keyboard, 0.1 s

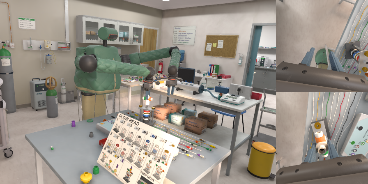R 101 420 1568, 0 100 0, -35 0 -94, 33. L 311 415 1727, 0 100 0, -69 0 -72, 48. Base. Camera 642, 1 23 97, 100 -5 0

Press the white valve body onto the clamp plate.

R> x14
